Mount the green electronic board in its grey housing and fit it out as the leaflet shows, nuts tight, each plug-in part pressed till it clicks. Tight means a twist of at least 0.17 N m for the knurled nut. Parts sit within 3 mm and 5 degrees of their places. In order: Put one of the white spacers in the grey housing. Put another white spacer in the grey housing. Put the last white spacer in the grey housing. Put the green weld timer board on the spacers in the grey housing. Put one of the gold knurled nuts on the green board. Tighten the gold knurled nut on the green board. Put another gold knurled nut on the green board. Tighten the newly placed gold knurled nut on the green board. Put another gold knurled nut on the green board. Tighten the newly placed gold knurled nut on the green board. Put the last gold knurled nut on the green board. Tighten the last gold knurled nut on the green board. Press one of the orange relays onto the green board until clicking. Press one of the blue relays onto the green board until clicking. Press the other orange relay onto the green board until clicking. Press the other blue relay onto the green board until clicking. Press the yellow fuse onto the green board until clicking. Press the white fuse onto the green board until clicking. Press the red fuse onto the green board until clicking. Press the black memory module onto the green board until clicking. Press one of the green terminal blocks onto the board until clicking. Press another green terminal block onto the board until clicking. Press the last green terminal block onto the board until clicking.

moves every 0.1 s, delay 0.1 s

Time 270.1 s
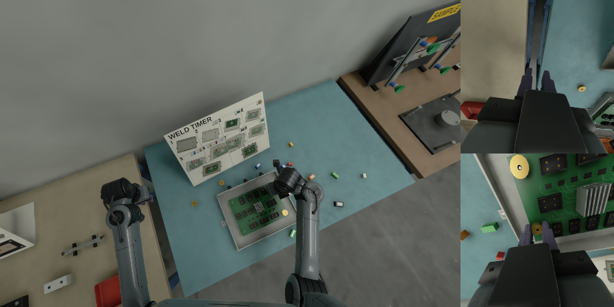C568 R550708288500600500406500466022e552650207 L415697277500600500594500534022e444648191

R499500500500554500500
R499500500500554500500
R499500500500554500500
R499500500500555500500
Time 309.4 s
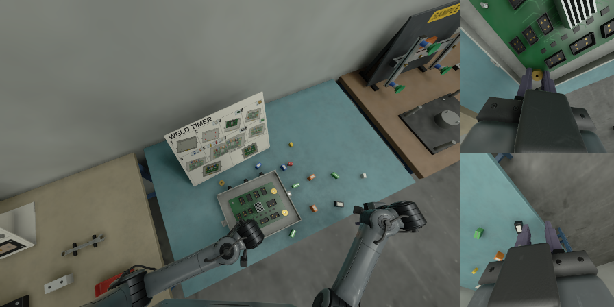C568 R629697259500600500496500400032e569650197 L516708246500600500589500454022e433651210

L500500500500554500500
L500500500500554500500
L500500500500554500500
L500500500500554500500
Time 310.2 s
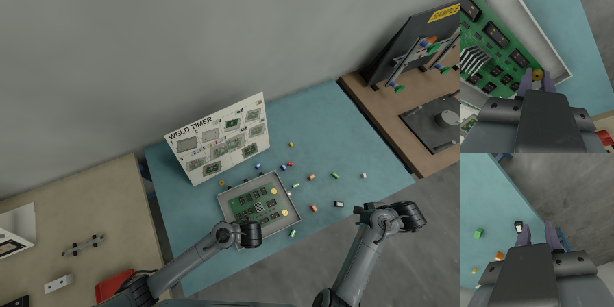C568 R629697259500600500496500400032e569650197 L516708246500600500446500416022e438651206

L500500500500554500500
L500499500500554500500
L500499500500553500500
L500500500500553500500
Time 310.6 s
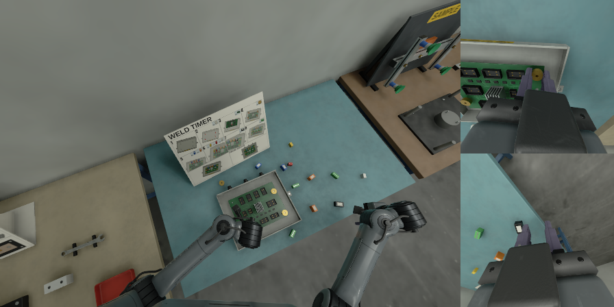C568 R629697259500600500496500400032e569650197 L516708246500600500401500484022e442651205

L500499500500554500500
L500499500500554500500e505500500
L500499500500554500500e499500500
L500499500500554500500e499500500
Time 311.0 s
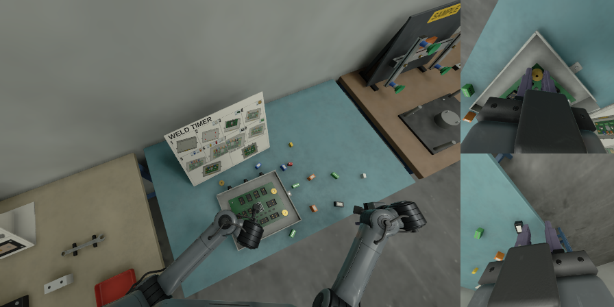C568 R629697259500600500496500400032e569650197 L516708246500600500421500562022e447650205

L500499500500554500500e500500499
L500499500500555500500
L500499500500542500515e504500499
L500499500500519500509
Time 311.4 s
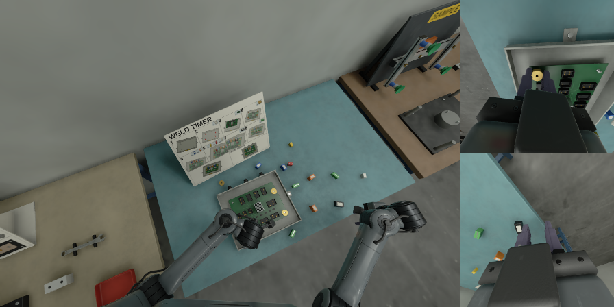C568 R629697259500600500496500400032e569650197 L516708246500600500491500600022e448650206

hold
L500499500500500500500
hold
hold
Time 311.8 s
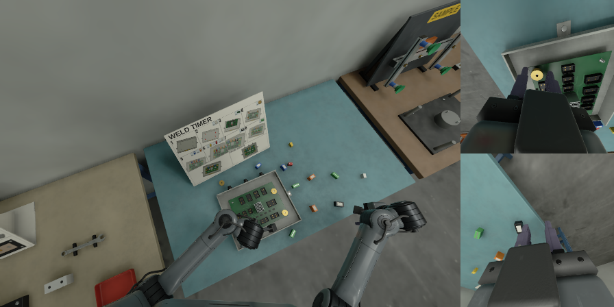C568 R629697259500600500496500400032e569650197 L516708246500600500500500600034e447650205

hold
hold
L500500500500487500500
L500499500500465500500
L499499500500451500500
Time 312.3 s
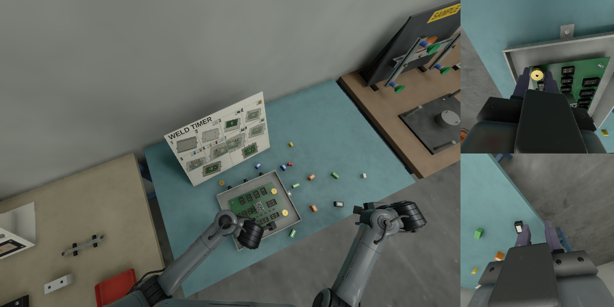C568 R629697259500600500496500400032e569650197 L516707246500600500485500599031e447650205

L500500499500446500500
L500500500500446500500
L500499500501446500500
L500500500501446500500
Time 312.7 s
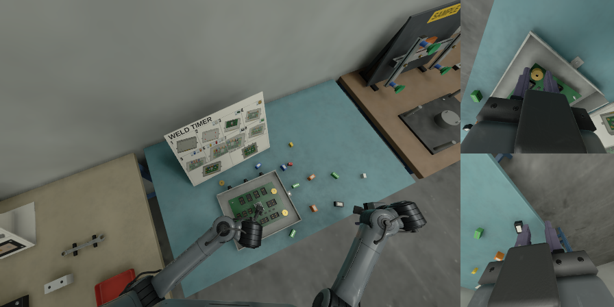C568 R629697259500600500496500400032e569650197 L516707246500600500417500556031e442651205

L500500500500446499500
L500500500500446499500
L500500500500446500500
L500500500500446500500
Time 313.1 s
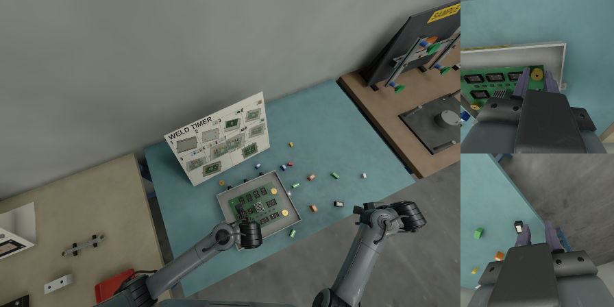C568 R629697259500600500496500400032e569650197 L516707246500600500403500476031e437651206

L500500500500446500500
L500500500500446500500
L500500500500446500500
L500500500500446500500
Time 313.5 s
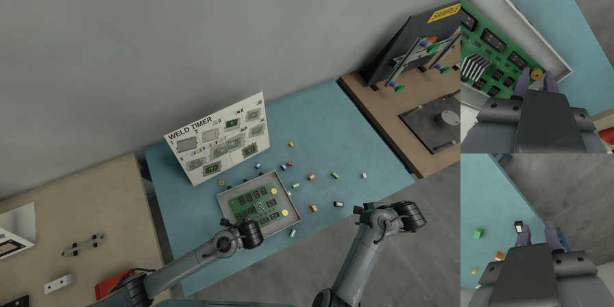C568 R629697259500600500496500400032e569650197 L516707246500600500444500417031e434651207

L500500500500446500500
L500500500500446500500
L500500500500446500500
L500500500500446500500
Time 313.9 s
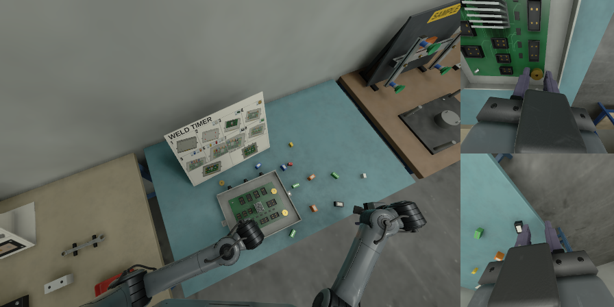C568 R629697259500600500496500400032e569650197 L516707246500600500524500403031e433651210

L500500500500446500500
L500500500500445500500
L500500500500446500500
L500500500500446500500e508500513
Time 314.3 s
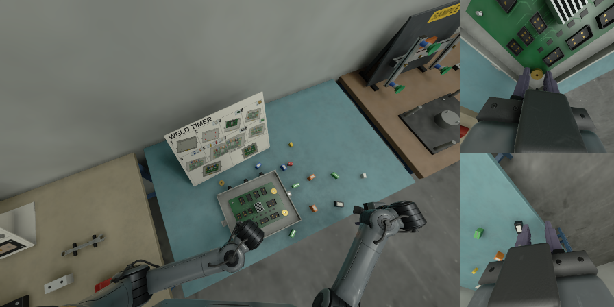C568 R629697259500600500496500400032e569650197 L516707246500600500593500463031e434651213

L500500500500446500500
L500500500500446500500
L500500500500446500500
L500500500500446500500
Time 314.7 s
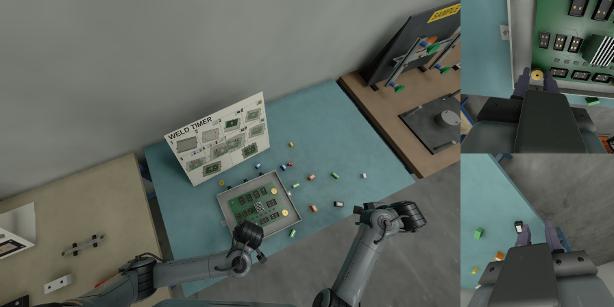C568 R629697259500600500496500400032e569650197 L516707246500600501590499544031e437651218

L500500500499446500500e506499508
L500500500499446500500e502500502
L500501500500446500500e500500500
L500501500500458500500e500500499
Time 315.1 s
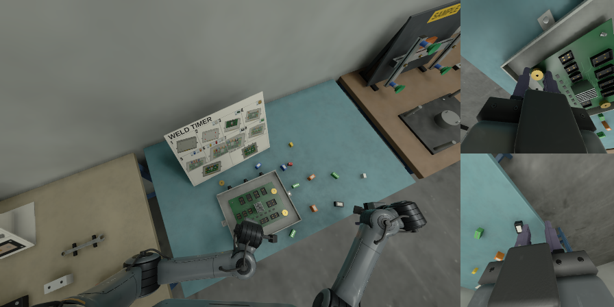C568 R629697259500600500496500400032e569650197 L516707246500600500528500596031e440650221

L500500500500480500500
L500500500
hold
hold
L500500500500500500482
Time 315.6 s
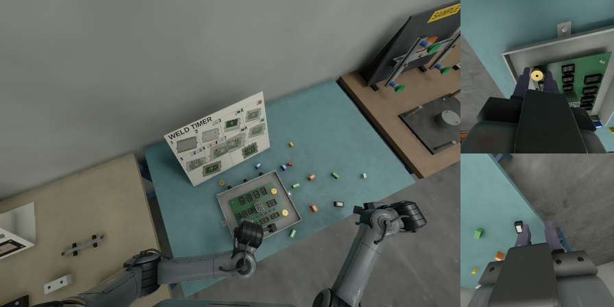C568 R629697259500600500496500400032e569650197 L516707246500600500500500600031e440650221

hold
hold
hold
hold
hold
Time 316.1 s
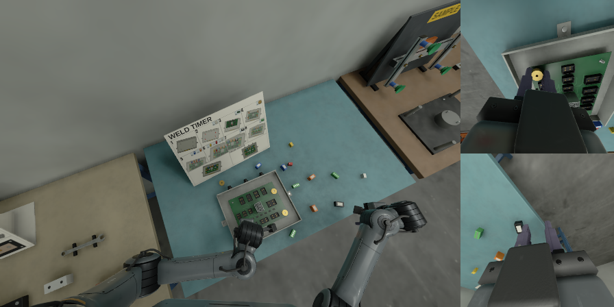C568 R629697259500600500496500400032e569650197 L516707246500600500500500600022e440650221

L500500500500513500500
L500500500500535500500
L500500500500550500500
L500500500500554500500
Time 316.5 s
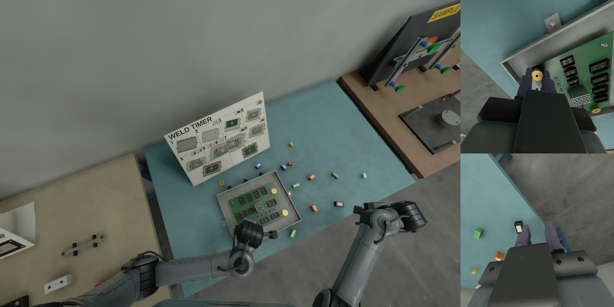C568 R629697259500600500496500400032e569650197 L516707246500600500534500594022e439651219

L500500500500554500500
L500500500500554500500
L500500500500555500500
L500500500500555500500
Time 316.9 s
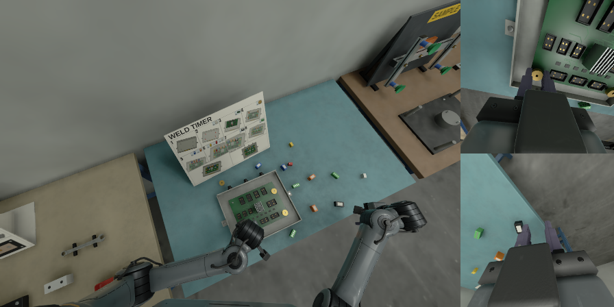C568 R629697259500600500496500400032e569650197 L516707246500600500593500537022e435651215

L500500500500554500500
L500500499500554500500
L500500500500554500500
L500500500500554500500
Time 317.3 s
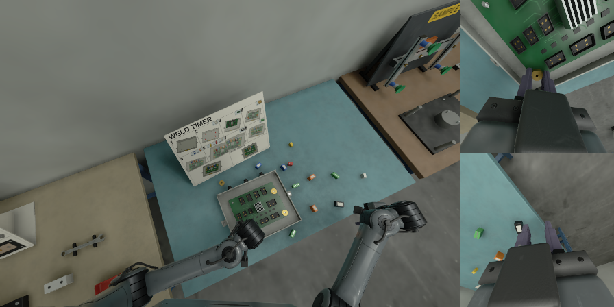C568 R629697259500600500496500400032e569650197 L516707246500600500590500456022e434651211

L500500500500554500500
L500500500500554500500
L500500500500554500500
L500500500500554500500
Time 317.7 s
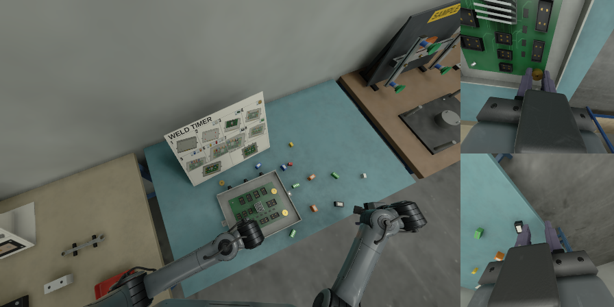C568 R629697259500600500496500400032e569650197 L516707246500600500527500404022e434651208

L500500500500554500500
L500500500500554500500
L500500500500554500500
L500500500500554500500
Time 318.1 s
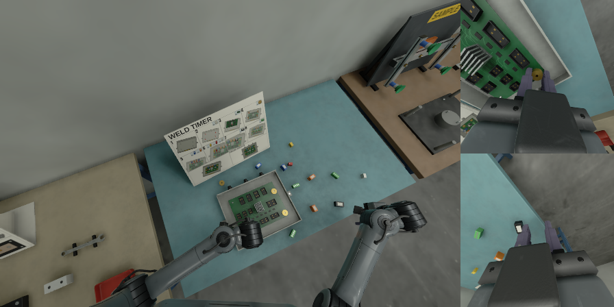C568 R629697259500600500496500400032e569650197 L516707246500600500447500415022e436651206

L500500500500554500500
L500500500500554500500
L500500500500554500500
L500500500500554500500
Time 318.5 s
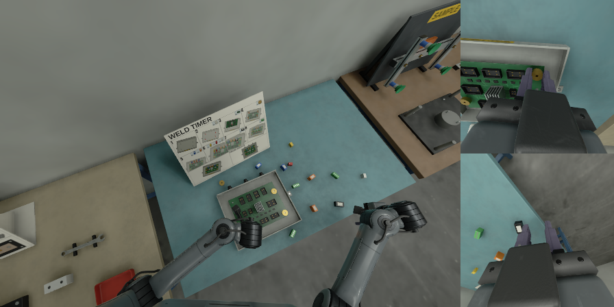C568 R629697259500600500496500400032e569650197 L516707246500600500402500483022e440651205

L500500500500554500500
L500500500500555500500
L500500500500555500500e509499501
L500500500500554500500e503499501
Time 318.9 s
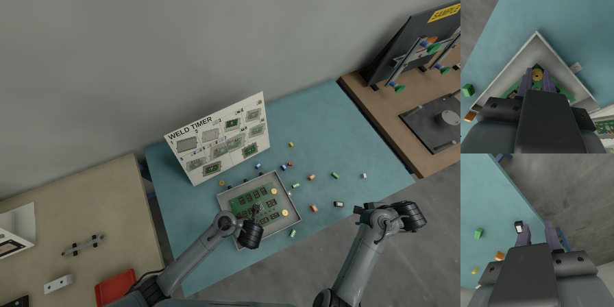C568 R629697259500600500496500400032e569650197 L516707246500600500421500562022e446650205

L500500500500554500500e501500501
L500500500500554500500e502500500
L500500500500542500515
L500500500500520500509
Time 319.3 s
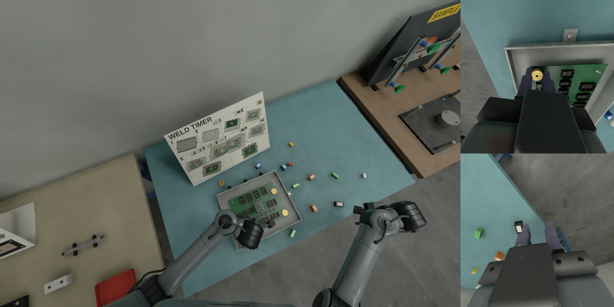C568 R629697259500600500496500400032e569650197 L516708246500600500482500598022e447650206

hold
hold
L500500500500500500500
hold
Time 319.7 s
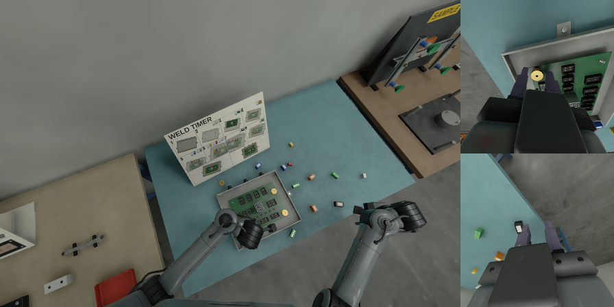C568 R629697259500600500496500400032e569650197 L516708246500600500500500600037e448650206

hold
hold
L500499500500487500500
L500498500500465500500
L500499499500451500500
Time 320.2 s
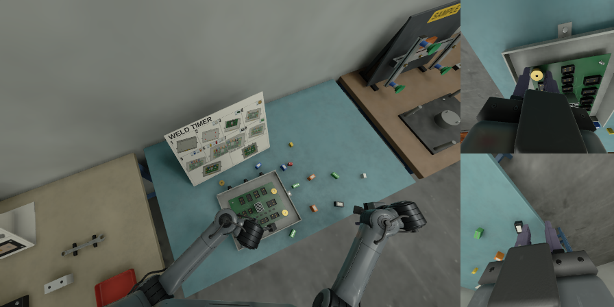C568 R629697259500600500496500400032e569650197 L516707246500600500492500600031e448650205

L500500500500447500500
L500500501500446500500
L500500500501446500500
L500500499501446500500
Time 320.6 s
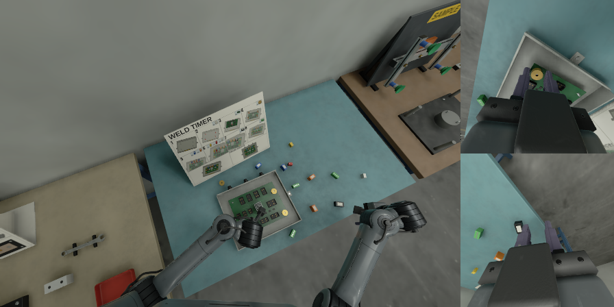C568 R629697259500600500496500400032e569650197 L516707246500600500424500565031e443651205

L500500500500446499500
L500500500500447499500
L500500500500447500500
L500500500500446500500
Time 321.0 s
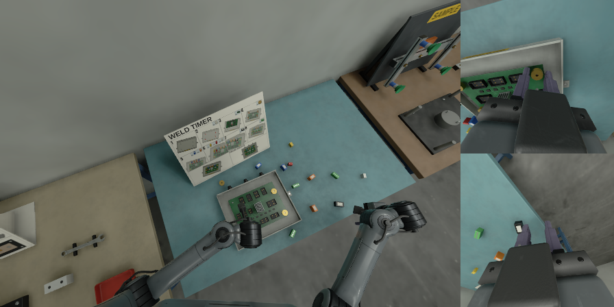C568 R629697259500600500496500400032e569650197 L516707246500600500401500487031e438651206

L500500500500446500500
L500500500500446500500
L500500500500446500500
L500500500500446500500
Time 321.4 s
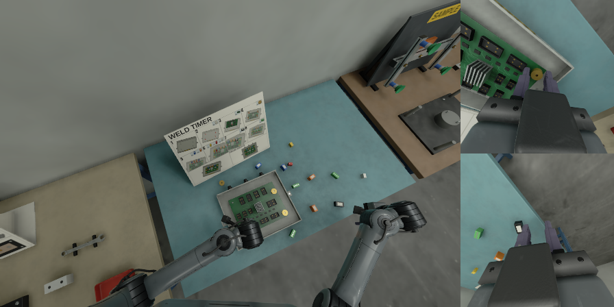C568 R629697259500600500496500400032e569650197 L516707246500600500443500418031e435651207

L500500500500447500500
L500500500500447500500
L500500500500446500500
L500500500500446500500
